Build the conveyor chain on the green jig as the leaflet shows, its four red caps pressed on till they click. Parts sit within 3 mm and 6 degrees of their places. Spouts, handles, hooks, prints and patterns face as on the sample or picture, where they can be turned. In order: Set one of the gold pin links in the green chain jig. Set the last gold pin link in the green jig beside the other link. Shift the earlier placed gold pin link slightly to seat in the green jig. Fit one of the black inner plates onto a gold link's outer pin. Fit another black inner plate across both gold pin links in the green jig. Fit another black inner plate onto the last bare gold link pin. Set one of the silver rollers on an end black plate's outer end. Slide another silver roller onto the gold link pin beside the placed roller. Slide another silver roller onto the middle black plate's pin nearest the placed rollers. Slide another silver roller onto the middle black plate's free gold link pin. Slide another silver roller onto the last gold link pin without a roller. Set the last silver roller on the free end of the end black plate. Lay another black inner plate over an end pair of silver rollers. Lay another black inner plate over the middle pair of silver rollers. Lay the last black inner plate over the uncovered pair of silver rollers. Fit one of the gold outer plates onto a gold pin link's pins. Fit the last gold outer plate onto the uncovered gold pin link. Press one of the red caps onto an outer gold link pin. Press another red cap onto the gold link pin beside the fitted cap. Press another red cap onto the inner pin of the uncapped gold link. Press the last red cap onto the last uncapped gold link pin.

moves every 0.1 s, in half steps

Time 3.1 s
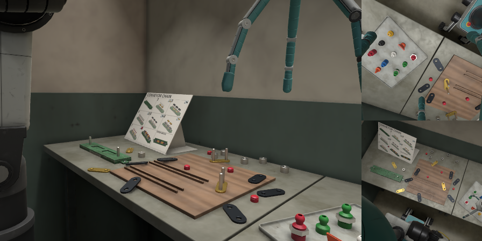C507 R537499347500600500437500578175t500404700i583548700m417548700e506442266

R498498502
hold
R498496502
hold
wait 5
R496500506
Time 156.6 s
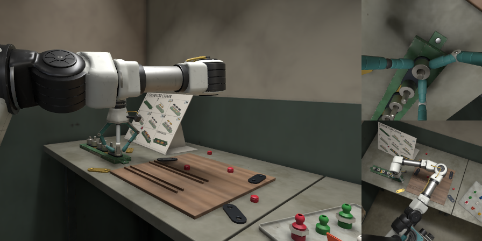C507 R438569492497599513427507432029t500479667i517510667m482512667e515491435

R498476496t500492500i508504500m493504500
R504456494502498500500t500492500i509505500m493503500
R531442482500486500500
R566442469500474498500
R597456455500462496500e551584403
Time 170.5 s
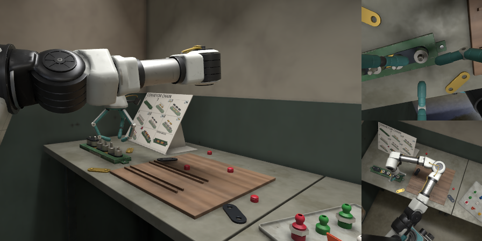C507 R437557490500600504495504400047t500470667i526515667m474515667e512484439

R587500404498452500500
R585502402498452500500
R587504404498450498500e540640389
R587504404498450498500e529634382
R587506404498450498500e519612377
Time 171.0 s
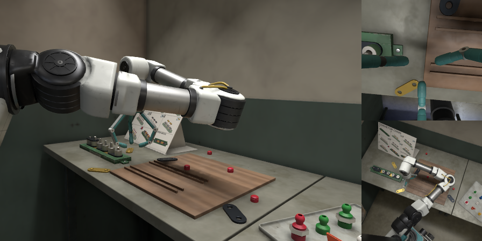C507 R457558469498600504533504406047t500470667i526515667m474515667e524511416

R587504402498452500500e516582363
R589506402498452500500e515550349
R591504404498452500500e509538342
R591504402498450500500e497536345
R589504404500450500500e487530343
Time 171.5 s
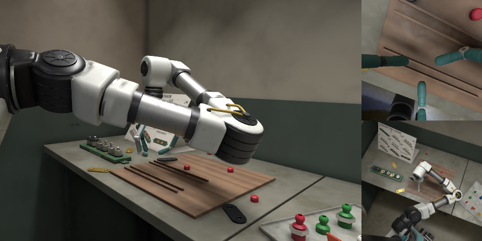C507 R474559451496600502560504420047t500470667i526515667m474515667e526525386

R587506404500450500500e479520342
R587506404500450500500e471510344
R589506402500450500500e461506347
R589508402500450500500e454498352
R589510402500450502500e448498362
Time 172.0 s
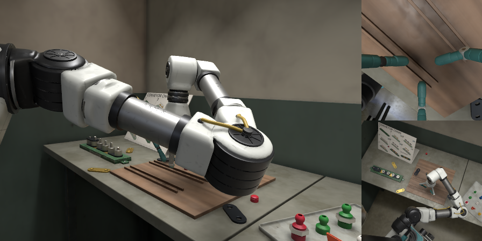C507 R494561429494600501586506449047t500470667i526515667m474515667e520528355

R587510404500450502500e445496376
R587510406502450502500e440498385
R587512404502450502500
R587514404502450502500
R587514404502450502500
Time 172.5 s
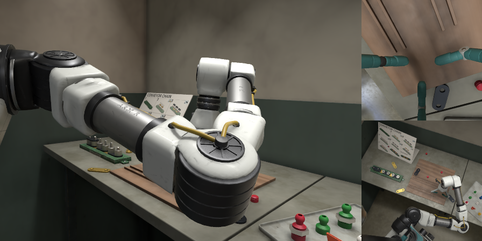C507 R510564412491600500597509478047t500470667i526515667m474515667e507527331

R587516406502450500500
R587520408502450500500
R583524412502452502500
R567528427502462502500e471494464
R550528443502472500500e477498478
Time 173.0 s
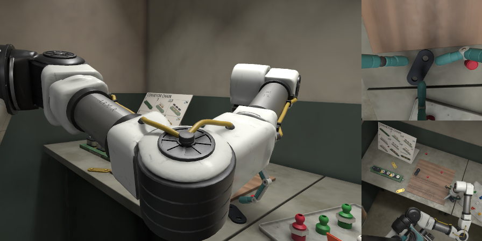C507 R529569392489599499599511513047t500470667i526515667m474515667e497524318

R528520468500482500500e491504489
hold
R502502496
hold
hold
hold
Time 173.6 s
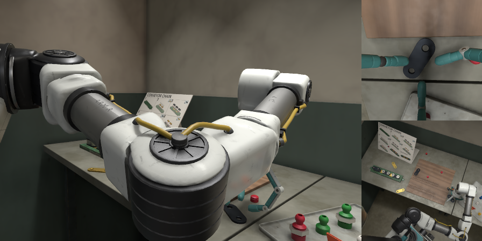C507 R531571389489599498598511519047t500470667i526515667m474515667e495525316

R496510502
R496524502
R496530502
R496528500
R496518500
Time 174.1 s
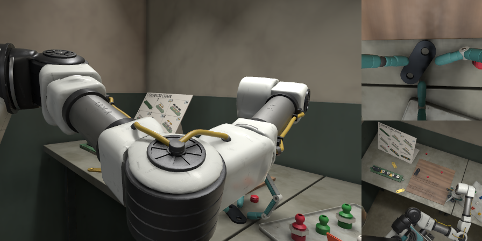C507 R531576389489599498598511519047t500470667i526515667m474515667e494526316

hold
hold
hold
Rt500505500i496498500m504498500
hold
Rt500505500m504498500
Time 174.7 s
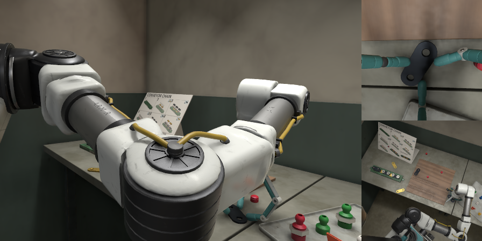C507 R531576389489599498598511519041t500474668i524514667m477514667e494527316

Rt500502499m502498499
Rt500505498i495496498m505496498
hold
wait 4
R496492504
R492476505
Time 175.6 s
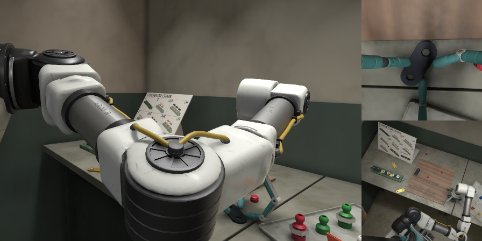C507 R531576389489599498598511519038t500474667i521514667m480514667e494527316

R476462524500498498500
R452452551500494498500e534498529
R428454577500490498500
R413460596500488500500t500504499i497498499m503497499
R407466602500486500500t500497502i502501502m498501502
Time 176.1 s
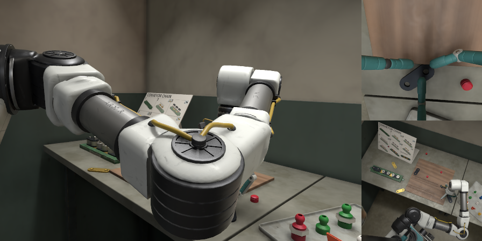C507 R520568402491600497597510524028t500480666i518510665m482510665e500526322

R402470605500486500500t500497502
R407474600500486500500
R435482570
hold
hold
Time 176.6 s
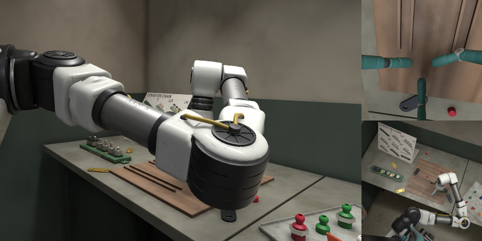C507 R507564417491600496595510530035t500476668i521512667m480512667e512525336

R494496502
hold
hold
hold
R498494500500500498500t500495500i504503500m496503500
R496490500502500494500t500494500i505503500m494503500
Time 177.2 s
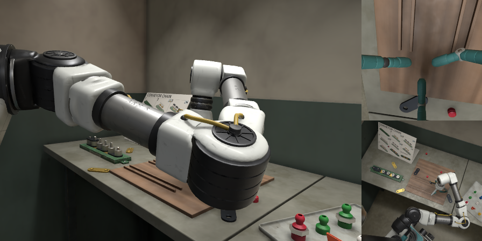C507 R506564417491600497595510530037t500475668i522512667m479512668e512525336

R496486498503500492500t500495500
R496484498503500492500i502501500m498501500
R496484498503500492500
R496484500503500492500
R496484500503500492500
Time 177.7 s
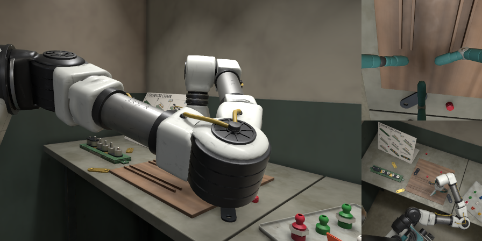C507 R506561417497600499595503531047t500470668i526515668m474515668e512524336

R496484500503500492500
R496488500502500494500
hold
hold
hold
R509494489500506500500
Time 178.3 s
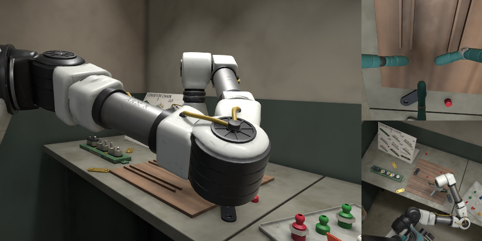C507 R506560417500600500595500531047t500470668i526515668m474515668e512523336

R520494473500512502500
R540500451502522506500
R555512432501532508500
R568522417501540510500
R573532411499542510500
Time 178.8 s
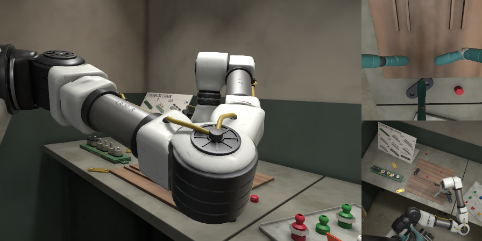C507 R513561409496600501598503518047t500470668i526515668m474515668e504525326

R575538411497542510500
R568542417497540508500e451516456
R555540434498532506500e464518471
R537534453498524504500
R520522473
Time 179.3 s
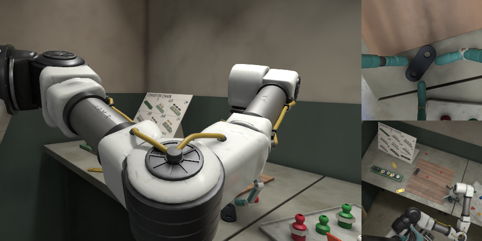C507 R527569392489599502599511489047t500470668i526515668m474515668e494528317

hold
hold
hold
hold
R498510500
R498524500
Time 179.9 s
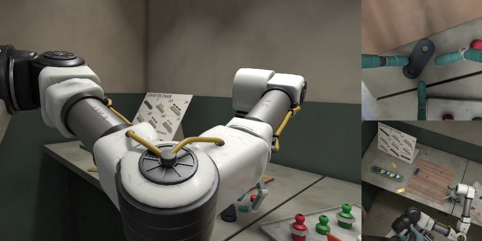C507 R528571390489599501598511486047t500470668i526515668m474515668e493529316

R496530500
R496528500
R496518502
hold
hold
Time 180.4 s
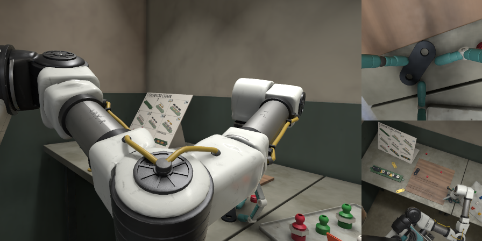C507 R528576390489599501598511486047t500470668i526515667m474515667e491531316

hold
Rt500505500i496498500m504498500
hold
Rt500505500i496498500m504498500
R498500500t500503499i497498499m503498499
Rt500505497i494496497m506496497
Rt500505497i494496497m506496497
